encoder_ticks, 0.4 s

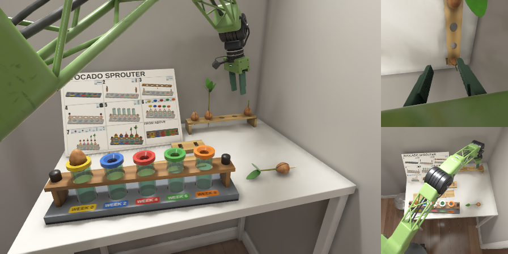R joints 2 57 55 -8 60 44, 1142 -64 174, 14 -13 -98, 67 74 0, 54. Torso joints 680. Base. Camera 261 -266 402, 83 40 -40, 43 -90 -1
2069,2696,2670,1956,2734,2544,54,680,0,0,2048

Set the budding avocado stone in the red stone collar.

2080,2795,2474,1960,2814,2504,54,680,0,0,2048
